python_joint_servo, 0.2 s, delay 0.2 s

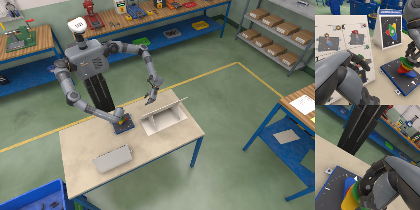R joints 69 25 -95 55 -56 79 54, 458 0 124, -1 0 -100, -93 36 1, 38, tips 14 19 123, 26 74 125, 6 74 125, -13 42 57. L joints 12 69 -27 99 112 -52 -6, 488 267 173, -36 -57 -74, -90 41 12, 43, tips 17 -6 123, 27 -87 125, 6 -43 75, -13 -40 67. Torso joints 819. Base. Camera 1440 -241 1415, -53 35 -77, 59 81 -4
right.servo_j([1.213, 0.433, -1.650, 0.968, -0.982, 1.384, 0.947])
right.gripper.move(0.038)
right.move_thumb(0.014, 0.019, 0.123)
right.move_index(0.026, 0.074, 0.125)
right.move_middle(0.006, 0.074, 0.125)
right.move_ring(-0.013, 0.042, 0.057)
left.servo_j([0.209, 1.208, -0.475, 1.728, 1.958, -0.909, -0.104])
left.gripper.move(0.043)
left.move_thumb(0.017, -0.006, 0.123)
left.move_index(0.027, -0.087, 0.125)
left.move_middle(0.006, -0.043, 0.075)
left.move_ring(-0.013, -0.040, 0.067)
torso.move(0.819)
base.move(0.000, 0.000, 0.000)

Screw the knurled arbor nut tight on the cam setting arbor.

right.servo_j([1.148, 0.587, -1.600, 1.161, -0.955, 1.113, 1.301])
right.gripper.move(0.023)
right.move_thumb(0.023, 0.052, 0.113)
right.move_index(0.024, 0.054, 0.119)
right.move_middle(0.006, 0.055, 0.118)
right.move_ring(-0.013, 0.043, 0.056)
left.servo_j([0.211, 1.205, -0.475, 1.721, 1.959, -0.913, -0.108])
left.gripper.move(0.042)
left.move_thumb(0.017, -0.005, 0.123)
left.move_index(0.028, -0.087, 0.125)
